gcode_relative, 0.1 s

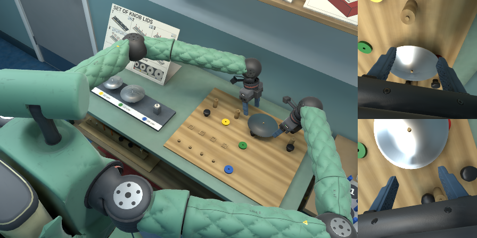R 785 -476 93, 6 29 -95, 98 -21 0, 70. L 822 -317 96, -7 -29 -96, 98 -22 -1, 70. Base. Camera -149 -531 1124, 54 34 -77, 57 -82 4

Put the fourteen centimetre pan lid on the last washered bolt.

T1 G91 G1 X-0.4 Y0.2 Z-3.5
T2 G91 G1 X0.1 Y-0.2 Z-3.1
